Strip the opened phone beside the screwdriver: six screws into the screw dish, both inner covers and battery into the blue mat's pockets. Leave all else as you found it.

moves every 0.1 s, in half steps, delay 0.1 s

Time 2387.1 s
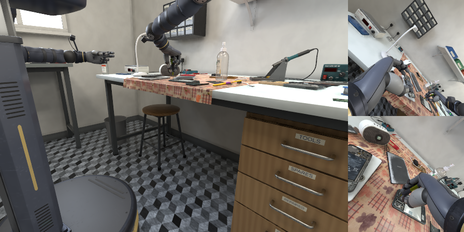C517 R497508497512599512567483572004t515536624i524556626m506554625r490542559l479541554e521441410 L403486529597500475475500403035t515478624i524428625m506428625r490460566l478461559e312483448

Rr500500501
R500502500m500498499
hold
Rt501504499i499497498m500499499l500500501
Rt501503499i499497499r500499501
Rr500499502l500499502
hold
Rt502504499i499496499
Rt502505499
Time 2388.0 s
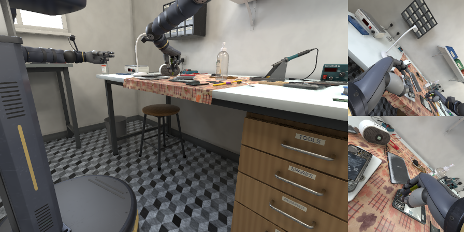C517 R496508496512598512567483572005t515536624i524557626m506555625r490541562l479540556e521442410 L403486529597500475475500403035t515478624i524428625m506428625r490460566l478461559e312483448

Rr500500499l500500499
hold
Rt501503499
R500498500r500500501l501500500
R500496500t501502499i499497499m500499500l501500501
R502496501t501503499
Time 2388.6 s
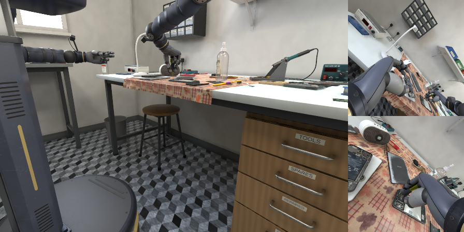C517 R496508496512599512567483573005t515535624i524556626m506555625r490541562l479539556e521441410 L403486529597500475475500403035t515478624i524428625m506428625r490460566l478461559e312483448

Rt501505499i499496499
Ri499496498m500499499
Rr500500499l500500499
R500502500
R500506500l500501499
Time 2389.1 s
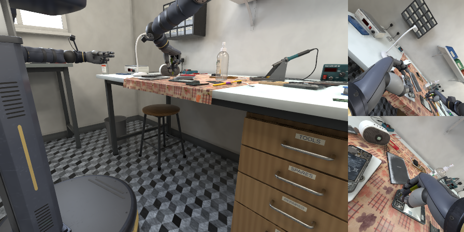C517 R497507497512599512567483572005t515536625i524557626m506555625r490541562l479539556e521441410 L403486529597500475475500403035t515478624i524428625m506428625r490460566l478461559e312483448

R500506500t501506499m500498500r500501499
Rt501506498l500501499
Rt501507497i499495498m500497499r499501498
Rt501506498i499495499m500498499l500500499
hold
Rt502510497i498494498m500497498r500500499l501500499
Rt502511497i498493497m500496498r500501498l500501498
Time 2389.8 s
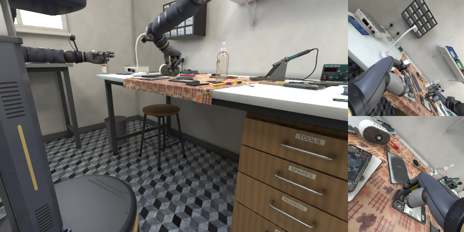C517 R497508497512598512567483572004t515536624i525556626m506554625r490542560l478540554e521442410 L403486529597500475475500403035t515478624i524428625m506428625r490460566l478461559e312483448

Rt502509498i498494498m500497499
Rt501508498r500501498
Rt501509497
Rt501507498i499495498
Rt501505498i499496498m499498499
Rt501504499i499496499m500499499r500499502l501499501
Rr500499503l501499502
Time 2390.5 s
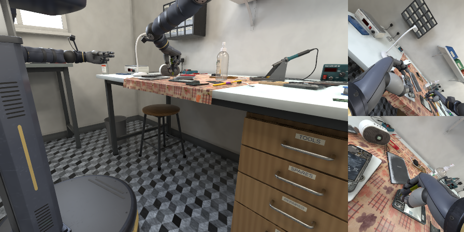C517 R497508497512599512567483572004t515536624i524557626m506554625r490543557l478541552e521442410 L403486529597500475475500403035t515478624i524428625m506428625r490460566l478461559e312483448

Rt501507498i499494498m500498499
R500504500t502509498m500496499r500500499l501500500
R501506498m500497499r500501498l500501499
Rt501508498l500501498
Rt501506498i499496499
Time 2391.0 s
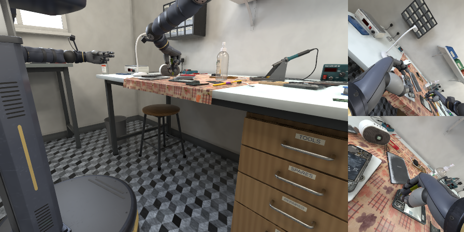C517 R497508496512598512567483572004t515536625i524556626m507554625r490542558l478541553e521442410 L403486529597500475475500403035t515478624i524428625m506428625r490460566l478461559e312483448

R500506500t501505498m499499499l500499500
Rt501504499i499497499r500499502l501499502
Rt501503499m500499500
Rt501506498i499495498m500498499r500499502
Rt501509497i498494498m500497499r500500499
Rr500501498l500501498
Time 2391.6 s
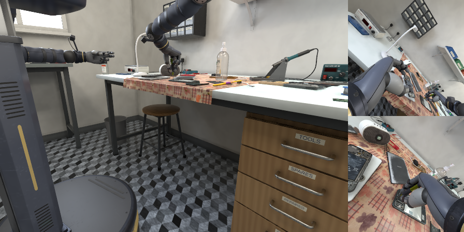C517 R497508497512598512567483572004t515536624i524557626m506555625r490541560l479540554e521442410 L403486529597500475475500403035t515478624i524428625m506428625r490460566l478461559e312483448

Rt502511496i498493497m500496498
Rt502512496i498492497m500495498r500501498
Rr500501498l500501499
Rt502514495i498491497m500494497
Rl500500499
Rt501511497i499493498m499496498
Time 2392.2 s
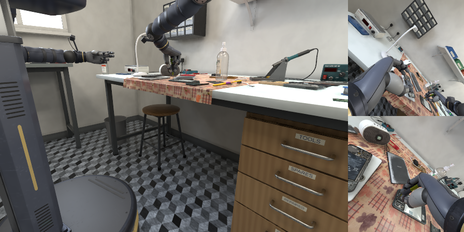C517 R497508497512598512567483572003t515537624i524556626m506554625r490543557l478542552e521442410 L403486529597500475475500403035t515478624i524428625m506428625r490460566l478461559e312483448

Rt501504499i499497499m500498499
Rt500499500i500501500m500501500l500500501
Rt500498500i499502500m500502500
Rt500497500i500503500m500503500
Rt500496500i500504500m500505500
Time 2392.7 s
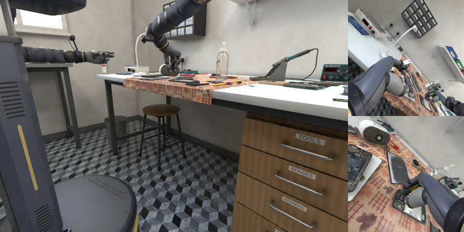C517 R497508497512598512567483572006t515535624i524558626m506555625r490543556l478542552e521442410 L403486529597500475475500403035t515478624i524428625m506428625r490460566l478461559e312483448

Rt500493500i500508499m500511500r500499502l501498502
Rt500495500m500509500r500497504l500499502
Ri500504499r500498506l501497504
Ri500501500r500499503
R501506498500502500500r500500502l501498503
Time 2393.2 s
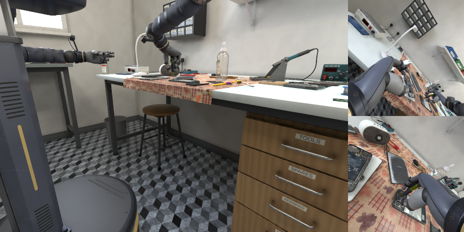C517 R497508497512598512567483572022t515529624i524566625m506566625r490541560l478540554e521442410 L403486529597500475475500403035t515478624i524428625m506428625r490460566l478461559e312483448

R503508499500514504500r500500502l500500502
R503510499498532506500e488512523
R503510499498550503500r500500502l500500502e473522542
R501510503499564502500r500500502e460532555
R498510503499572502500l501500501e449536560
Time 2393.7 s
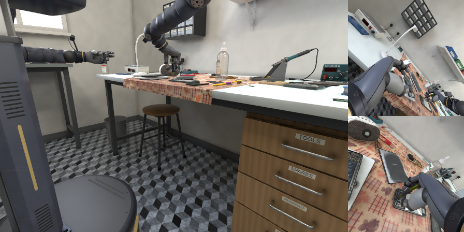C517 R497508496512599510582484556023t515528624i524566625m506566625r490541564l478538558e518444415 L403486529597500475475500403035t515478624i524428625m506428625r490460566l478461559e312483448

R499510502497572501500r500500502l500501501e446534558
R497510501497560501500e452526548
R497510501497546501500
R500510500498526499500
hold
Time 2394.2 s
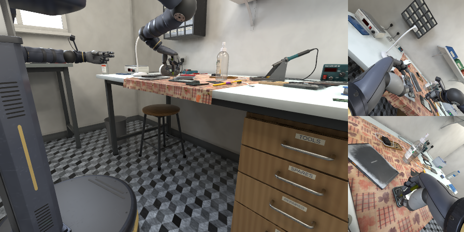C517 R497508497515599502599485501023t515528624i524566625m506566625r490541566l478539560e506451428 L403486529597500476476500403035t515478624i524428625m506428625r490460566l478461559e312483448

R501510498499502502500
hold
hold
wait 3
R500510500
Rt500503500i500497500m500497500
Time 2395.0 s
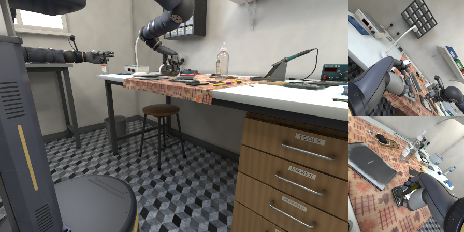C517 R497508497515599501599485497023t515528624i524566625m506566625r490541566l478539560e505452429 L403486529597500475475500403035t515478624i524428625m506428625r490460566l478461559e312483448

R502510501t500504500i500496500m500496500
Rt500504500i500496500
Rt500504500i500495500m500496500
Rt500503500i500496500m500496500
Rt500503500i500495500m500496500
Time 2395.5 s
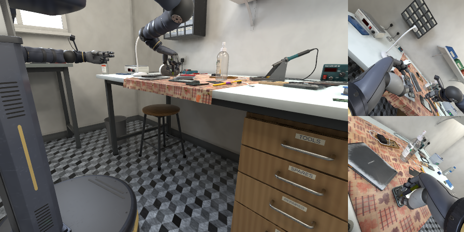C517 R497508497515599501599485497013t515533624i524560625m506561625r490541566l478539560e505452429 L403486529597500475475500403035t515478624i524428625m506428625r490460566l478461559e312483448

Rt500504500i500495500m500496500
Ri500495500m500496500
Rt500499500i499500500m500496500
Rm500498500
Rt501507498i499495498m500498499r500500499l501500499
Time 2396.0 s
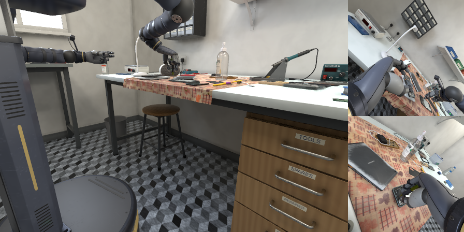C517 R497508497515599501599485497007t515535625i524558626m506556625r490541566l478539560e505452429 L403486529597500475475500403035t515478624i524428625m506428625r490460566l478461559e312483448

Rt501515495i499491497m500495497r500500497l501500497
Rt502520493i498488496m499492496
R502514497r500500497l501500497
R503516495r500500497l501500497
R503518495497496501500m500495497
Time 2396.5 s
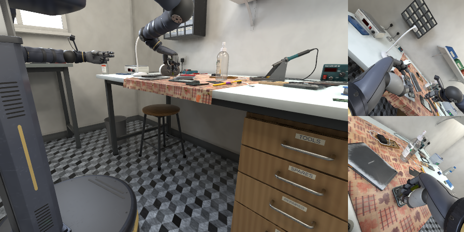C517 R497508497515599501599485497002t515537624i524556625m506553624r491540563l479539556e505452429 L403486529597500475475500403035t515478624i524428625m506428625r490460566l478461559e312483448

R503518495497492501500m500496498r499500497l500500498
R503516495497488501500r499500497l500500498
R503516495497486501500
R503518495497482501500i497489496r500501497l500501498
R503518495497478501500
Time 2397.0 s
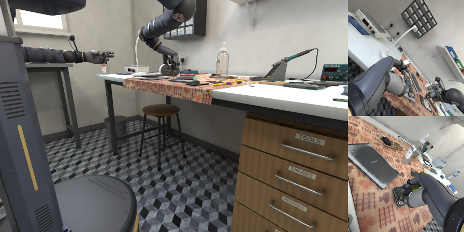C517 R496508497515599503599485507002t516537624i524556626m506553624r490540559l479539553e507451428 L403486529597500475475500403035t515478624i524428625m506428625r490460566l478461559e312483448

R504516493497476501500
R504516493497474501500
R504518493497472501500t500517494m500498499r500501499l500501499e522488476
R504518493497470501500
R505516496497470501500
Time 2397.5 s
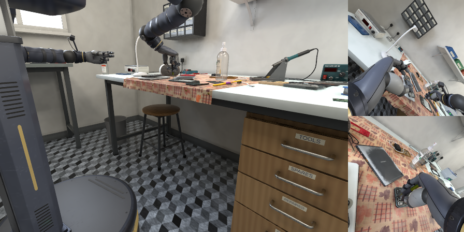C517 R496508497514599506594484531002t517537624i524557626m505552624r490541557l478541551e512449422 L403486529597500475475500403035t515478624i524428625m506428625r490460566l478461559e312483448

R505516496497470501500t498517493i497487495r500502499l500501500
R505518496497470501500
R506518494497472501500
R506516494497476501500
R506516494497478501500
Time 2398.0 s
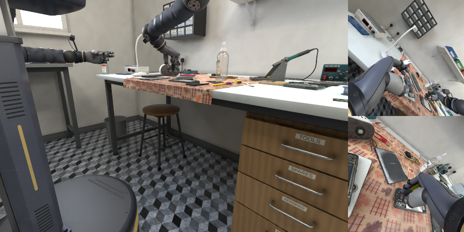C517 R497508497512599510582484555002t515538624i524557626m505553624r490543556l478542551e517445416 L403486529597500475475500403035t515478624i524428625m506428625r490460566l478461559e312483448

R506518494497480501500e511490483
R505516496497484501500e510492485
R505516496497488501500e508496488
R505518496497490501500e505496492
hold
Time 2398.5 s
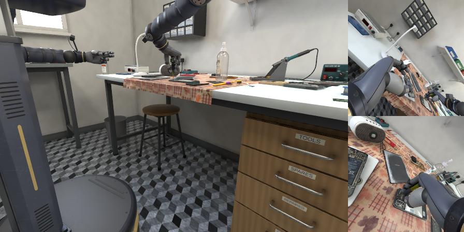C517 R497508496510599511573485567002t515538624i524556626m505554624r490543556l478542551e520443412 L403486529597500475475500403035t515478624i524428625m506428625r490460566l478461559e312483448

hold
hold
hold
hold
hold
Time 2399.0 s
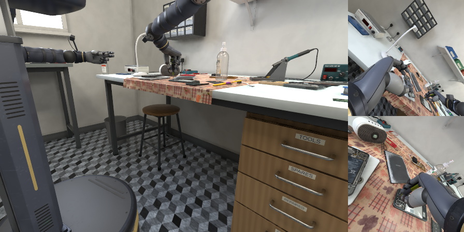C517 R497508496510599512572485568002t514538624i524556626m505554624r490543556l478542551e521442411 L403486529597500475475500403035t515478624i524428625m506428625r490460566l478461559e312483448

hold
hold
hold
hold
hold
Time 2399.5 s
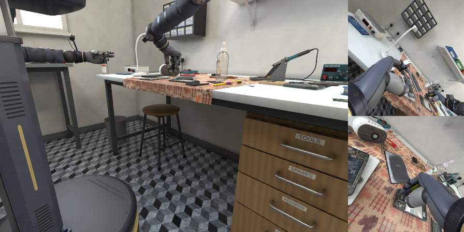C517 R497508497510599512572485568002t514538624i524556626m505554624r490543556l478542551e521442411 L403486529597500475475500403035t515478624i524428625m506428625r490460566l478461559e312483448

hold
hold
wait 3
R504512498t502516494i497487494m501497499
R503508499
R502504501
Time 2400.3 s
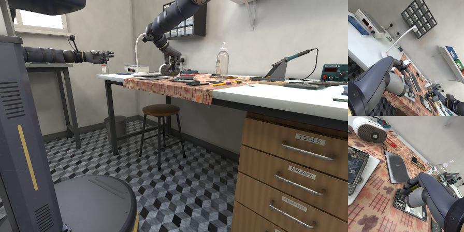C517 R497508496510599511572485568002t514538624i524556626m506555624r490543556l478542551e521442411 L403486529597500475475500403035t515478624i524428625m506428625r490460566l478461559e312483448

R500500500t503516495i498491497m500494497
R500496500
R502492501
R501492503t501510496i498492497m500497498
hold
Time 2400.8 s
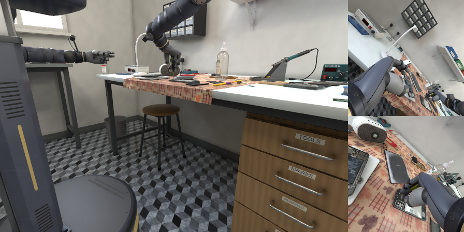C517 R497508497510599510572486568002t515538624i524557626m506555625r490543556l478542551e521441412 L403486529597500475475500403035t515478624i524428625m506428625r490460566l478461559e312483448

hold
hold
hold
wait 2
R500500500500514500500
R500500500502528501500
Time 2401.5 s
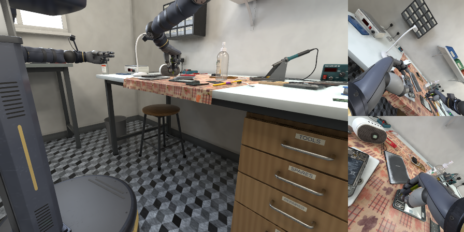C517 R497507497510599510573486567003t515538624i524557626m506555624r490543556l478542551e521441412 L403486529597500475475500403035t515478624i524428625m506428625r490460566l478461559e312483448

R499500502502532501500
R499502502500532500500
R498500503500532500500
R501500503500532500500e479508532
R501500503500532500500
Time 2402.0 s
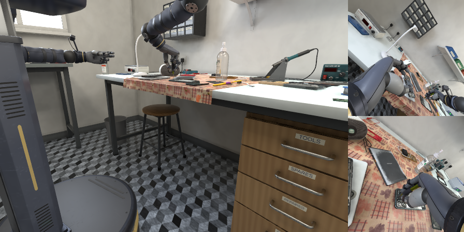C517 R497507497512599508590486542003t515538624i524557626m506555624r490543556l478542551e516446418 L403486529597500475475500403035t515478624i524428625m506428625r490460566l478461559e312483448

R501500503499532502500
R499500502499532502500
R499500502500532500500
R501500503500532500500
R501500503500530500500
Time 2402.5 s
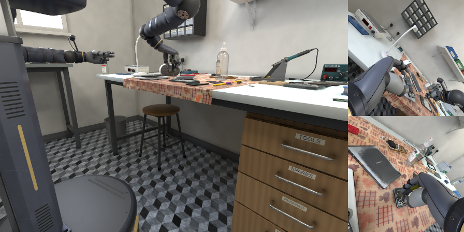C517 R497507498513599504598487512003t515538624i524557626m506555624r490543556l478542551e509449426 L403486529597500475475500403035t515478624i524428625m506428625r490460566l478461559e312483448

R499500502500518500500
hold
hold
Rt500510497m500498499
hold
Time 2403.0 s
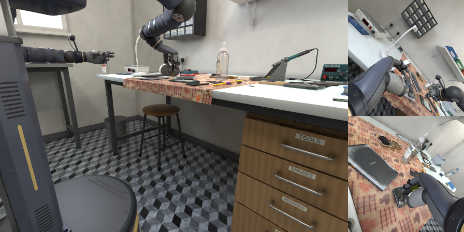C517 R497507498513599502599487501003t515538624i524557626m506555624r490543556l478542551e506451429 L403486529597500475475500403035t515478624i524428625m506428625r490460566l478461559e312483448

hold
hold
R499500497500508500500
R498500496499514502500
R497502498499510502500
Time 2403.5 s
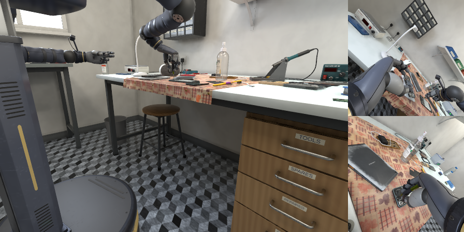C517 R497507498513599501599487497003t514538624i524556626m506555625r490543556l478542551e506451429 L403486529597500475475500403035t515478624i524428625m506428625r490460566l478461559e312483448

hold
R500502500
hold
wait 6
R498500499
hold
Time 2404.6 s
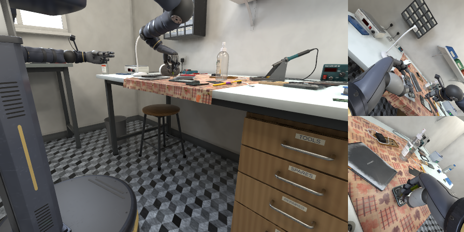C517 R496508498513599501599487494003t514538624i524556626m506555625r490543556l478542551e505452430 L403486529597500475475500403035t515478624i524428625m506428625r490460566l478461559e312483448

hold
R500502500
R500504500
hold
hold
hold
